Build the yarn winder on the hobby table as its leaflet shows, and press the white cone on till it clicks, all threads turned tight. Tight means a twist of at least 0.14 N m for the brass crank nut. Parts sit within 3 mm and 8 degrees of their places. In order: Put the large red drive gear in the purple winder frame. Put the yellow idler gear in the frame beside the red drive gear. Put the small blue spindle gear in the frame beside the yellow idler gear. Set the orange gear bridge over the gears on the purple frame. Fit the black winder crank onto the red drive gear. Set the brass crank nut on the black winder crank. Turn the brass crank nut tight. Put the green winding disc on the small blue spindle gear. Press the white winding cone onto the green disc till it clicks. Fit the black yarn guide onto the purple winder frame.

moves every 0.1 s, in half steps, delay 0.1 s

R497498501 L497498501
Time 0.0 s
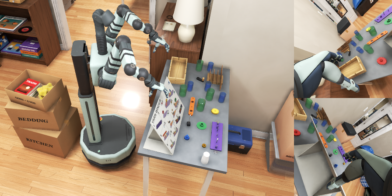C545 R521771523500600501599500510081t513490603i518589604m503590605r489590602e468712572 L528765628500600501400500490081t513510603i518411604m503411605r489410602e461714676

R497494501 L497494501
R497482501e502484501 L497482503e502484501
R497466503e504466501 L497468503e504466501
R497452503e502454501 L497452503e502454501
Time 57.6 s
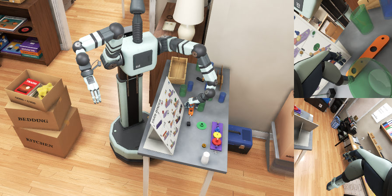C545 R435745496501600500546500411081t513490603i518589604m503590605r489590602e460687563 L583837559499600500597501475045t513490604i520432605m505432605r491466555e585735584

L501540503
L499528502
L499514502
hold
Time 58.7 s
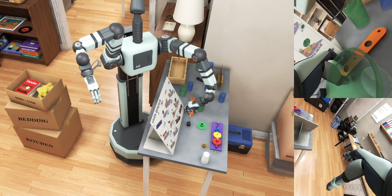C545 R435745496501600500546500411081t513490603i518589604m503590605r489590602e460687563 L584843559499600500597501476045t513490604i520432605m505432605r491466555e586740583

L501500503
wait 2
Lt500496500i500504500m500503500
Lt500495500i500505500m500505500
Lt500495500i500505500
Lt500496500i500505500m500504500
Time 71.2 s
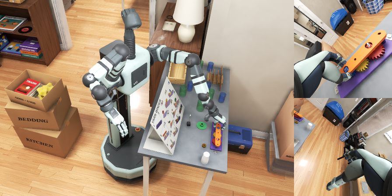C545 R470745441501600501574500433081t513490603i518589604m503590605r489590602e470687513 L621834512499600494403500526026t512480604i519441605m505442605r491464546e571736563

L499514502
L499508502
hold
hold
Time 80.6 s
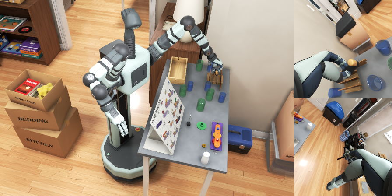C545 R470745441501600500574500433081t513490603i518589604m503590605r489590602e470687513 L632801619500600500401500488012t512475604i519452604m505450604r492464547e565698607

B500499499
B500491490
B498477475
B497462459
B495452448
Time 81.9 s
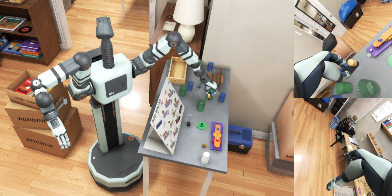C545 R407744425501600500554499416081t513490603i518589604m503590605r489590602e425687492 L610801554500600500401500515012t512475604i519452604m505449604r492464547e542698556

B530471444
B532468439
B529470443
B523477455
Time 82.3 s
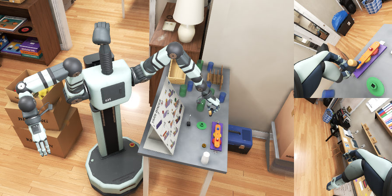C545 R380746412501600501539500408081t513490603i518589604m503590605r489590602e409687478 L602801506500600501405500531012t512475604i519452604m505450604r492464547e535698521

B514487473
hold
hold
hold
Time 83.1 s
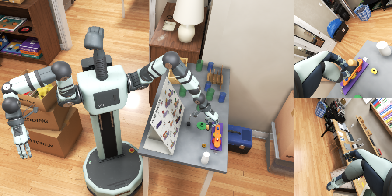C545 R370745412501600500533500406081t513490603i518589604m503590605r489590602e405687475 L597801491500600501407500537012t512475604i519452604m505449604r492464547e533698513

hold
hold
hold
L508508496501498503500
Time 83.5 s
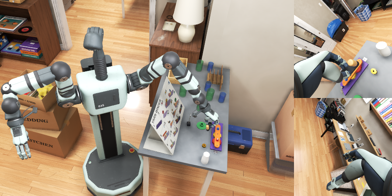C545 R370745412501600500533500406081t513490603i518589604m503590605r489590602e405687475 L598801491500600500407500537012t512475604i519452604m505449604r492464547e533698513

L518518492502496505500
L534534489504492512500
L545548487505488517500
L558564483505486521500
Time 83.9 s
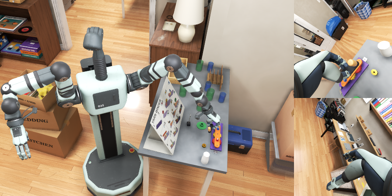C545 R370745412501600500533500406081t513490603i518589604m503590605r489590602e405687475 L603806489494600503406493533012t512475604i519452604m505449604r492464547e540705510

L563572481507486522500
L554568486506486519500
L539554493503488516500
L520538499
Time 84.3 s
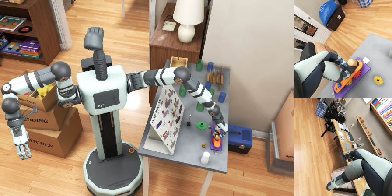C545 R371745412501600500533500406081t513490603i518589604m503590605r489590602e405687475 L614821486478597506405477522012t512475604i519452604m505449604r492464547e551723507

L504522500
L498508499
hold
L497498501
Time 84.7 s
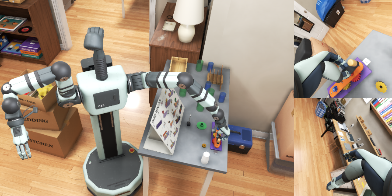C545 R370745412501600500533500406081t513490603i518589604m503590605r489590602e405687475 L616826485476597505405475521012t512475604i519452604m505449604r492464547e553726507

hold
L497500501
L497508501
L496516499
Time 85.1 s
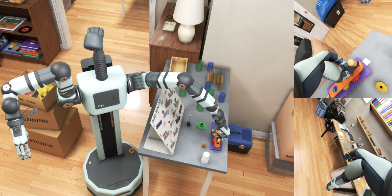C545 R370745412501600500533500406081t513490603i518589604m503590605r489590602e405687475 L616826485476597505405475521012t512475604i519452604m505449604r492464547e553727506

L496520499
L497518501
hold
L497502501500500500500
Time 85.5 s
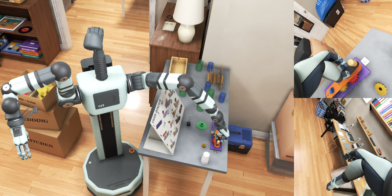C545 R370745412501600500533500406081t513490603i518589604m503590605r489590602e405687475 L616830485476597505405475521012t512475604i519452604m505449604r492464547e554729506

hold
hold
L497500501
L497502501
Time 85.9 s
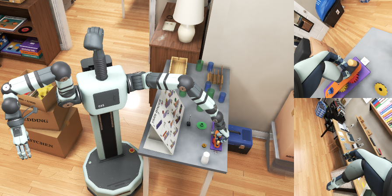C545 R370745412501600500533500406081t513490603i518589604m503590605r489590602e405687475 L616831485476597505405475521012t512475604i519452604m505449604r492464547e554730506

L497504501
L497506501
L497508501
L497508501
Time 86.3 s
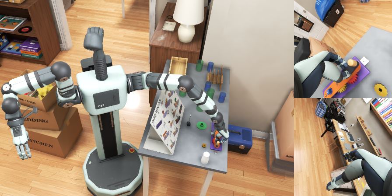C545 R370745412501600500533500406081t513490603i518589604m503590605r489590602e405687475 L616833485476597505405475521012t512475604i519452604m505449604r492464547e554731505

L497508501
L497506501
L497504503
hold
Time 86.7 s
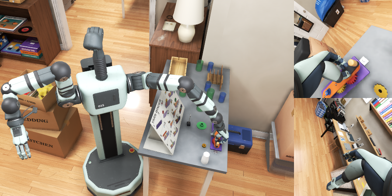C545 R370745412501600500533500406081t513490603i518589604m503590605r489590602e405687475 L616834485476597505405476521012t512475604i519452604m505450604r492464547e555732505

hold
Lt503475490i499509496
L499502502t502483494i499503498m500504497r500500502
Lt501498499i500492501m500494500r500502505
Lt501509500i501485501m500487501r500501506
Lt501511501i501484502m500486502
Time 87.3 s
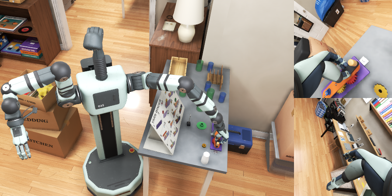C545 R370745412501600500533500406081t513490603i518589604m503590605r489590602e405687475 L616834485476597505405475521018t512476603i519446605m505445604r492466551e555732505

L497500501t501513501i501490501r500501504
L497496503t501510500m500496500r500501503
L497488503t500505500
L497476503501496498500t500499500m500501500
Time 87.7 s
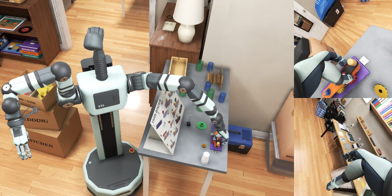C545 R371745412501600500533500406081t513490603i518589604m503590605r489590602e405687475 L616833485476597505405475521040t513488604i520436606m505435605r492466555e554732506

L499464504501490496500
L493446506498472493500
L488432508498456489500
L473430505499446487500
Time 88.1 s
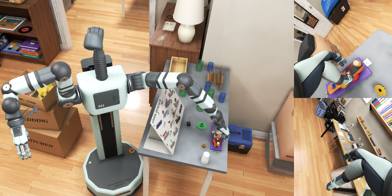C545 R371745412501600500533500406081t513490603i518589604m503590605r489590602e405687475 L615823486480598501402480503038t513486604i520436606m505436605r492466556e550723505

L455440500500446487500
L441464493503446486500
L433492490505446487500
L436524489506446489500
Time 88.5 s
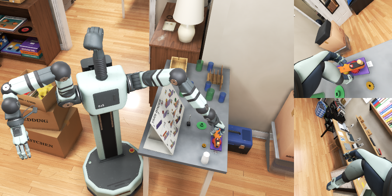C545 R370745412501600500533500406081t513490603i518589604m503590605r489590602e405687475 L605816485491599496407490464038t513486604i520436606m505436605r492466556e540714498

L446546491506446489500
L456558492506448489500
L463558495505454491500
L477548498504472495500
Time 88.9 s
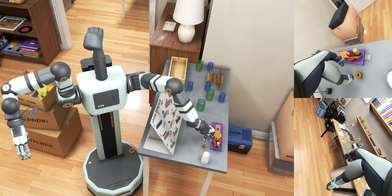C545 R370745412501600500533500406081t513490603i518589604m503590605r489590602e405687475 L595826483499600499427499432038t513486604i520436606m505436605r492466556e537724487

L489532502503488499500
L497514503
hold
hold
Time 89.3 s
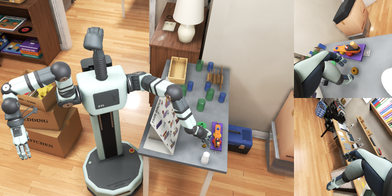C545 R370745412501600500533500406081t513490603i518589604m503590605r489590602e405687475 L594831483500600500430500428038t513486604i520436606m505436605r492466556e537728485

hold
L499512502
L499526502
L499538502
L501542503499500497500
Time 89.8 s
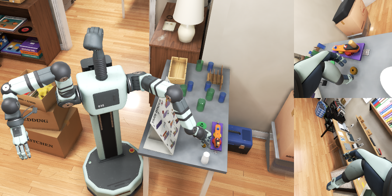C545 R370745412501600500533500406081t513490603i518589604m503590605r489590602e405687475 L594835483499600501430500428038t513486604i520436606m505436605r492466556e538733484

L501536503
L499526502
L497512501
L497504501
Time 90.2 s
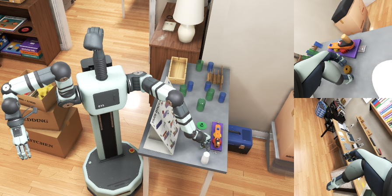C545 R370745412501600500533500406081t513490603i518589604m503590605r489590602e405687475 L594842483500600500430500428038t513486604i520436606m505436605r492466556e539738483

hold
hold
Lt499498500i500503500m500501500
Lt499495500i500506500m500505500
hold
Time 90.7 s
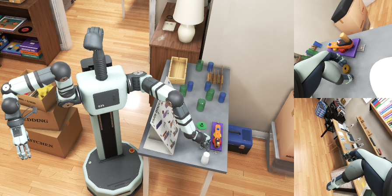C545 R370745412501600500533500406081t513490603i518589604m503590605r489590602e405687475 L594842483500600500430500428034t513484604i520438606m505438605r492466556e539738483

Lt500496500i500506500m500505500
Lt500496500i500506500m500505500
Lt500496500i500506500m500505500
Lt500496500i500506500m500505500
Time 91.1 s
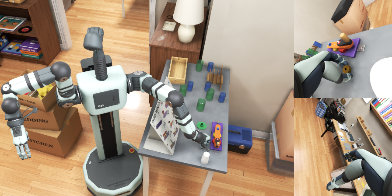C545 R370745412501600500533500406081t513490603i518589604m503590605r489590602e405687475 L594842483500600500430500428023t512480604i520445606m505444605r492466556e539738483

Lt500501500i500507500m500505500
Lt501493499i499504499m500503499r500500499
Lt502484495i498506497m500505497r500500498
Lt503476492i498508496m499507496r500500497
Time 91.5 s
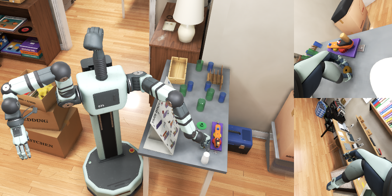C545 R370745412501600500533500406081t513490603i518589604m503590605r489590602e405687475 L594842483500600500430500428019t513479605i520449606m505446605r492466555e539738483

L499494502m499508496
L499486502t502479493i498511496m499511496r500500498
L499476502t501481494r500500498
L497468503r500500498
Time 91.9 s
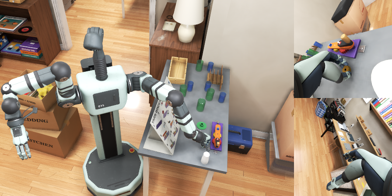C545 R370745412501600500533500406081t513490603i518589604m503590605r489590602e405687475 L594840483500600500430500428017t513477604i520448605m504445605r492466552e539736484

L497464501r500500498
L499470502
L499482502r500500498
L499492502
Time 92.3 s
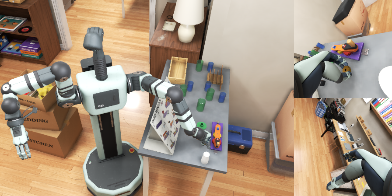C545 R370745412501600500533500406081t513490603i518589604m503590605r489590602e405687475 L594834483501600500430500428017t513477604i520449605m504446605r492466550e538731485

hold
Lr500499498
L499496504
L503486510
L511474517
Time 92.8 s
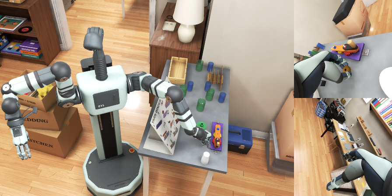C545 R370745412501600500533500406081t513490603i518589604m503590605r489590602e405687475 L595834484500600500430500428017t513477604i520449605m504446605r492465547e538730485

L525456524t500480494i499510497r500499500
L539444532501500503500
L557442530
L570452524501500503500
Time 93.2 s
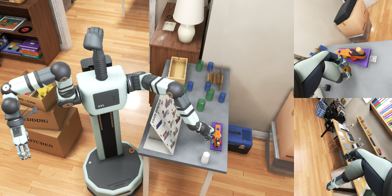C545 R370745412501600500533500406081t513490603i518589604m503590605r489590602e405687475 L601824489499600500430500428017t511477604i520450605m504445605r492464547e540724491

L569478509501500503500
L559506496
L536520494502500501500
L512520496t503479493i498508497m500512495
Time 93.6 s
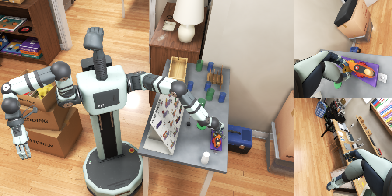C545 R370745412501600500533500406081t513490603i518589604m503590605r489590602e405687475 L615822490498600501430499428017t511477604i520450605m504445605r492464547e545732491

L498512499
hold
hold
hold
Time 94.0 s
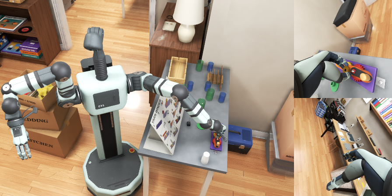C545 R370745412501600500533500406081t513490603i518589604m503590605r489590602e405687475 L616824489497600502430499428017t511477604i520450605m504445605r492464547e545733491

L503506499
L503514497502500501500
L501512498
hold
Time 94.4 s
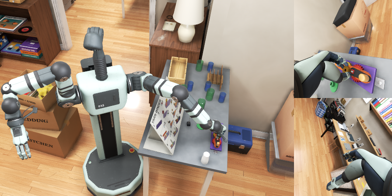C545 R370745412501600500533500406081t513490603i518589604m503590605r489590602e405687475 L616827489497600503430500428017t511477604i520450605m504445605r492464547e546736490

hold
hold
hold
L499500502
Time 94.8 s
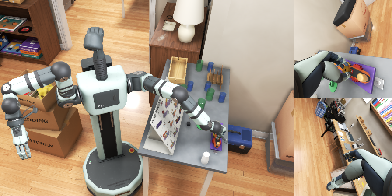C545 R370745412501600500533500406081t513490603i518589604m503590605r489590602e405687475 L616827489497600503430500428017t511477604i520450605m504445605r492464547e546736490

L499502502t504479493
L499504502
L499506502
L497510503
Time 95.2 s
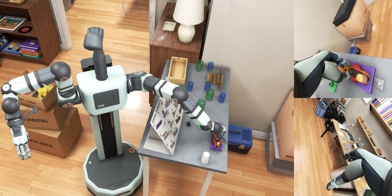C545 R370745412501600500533500406081t513490603i518589604m503590605r489590602e405687475 L617828489497600503430500428017t512477604i520449605m504446605r492464547e546737490

L497510501
hold
hold
hold
L498500499500524500500
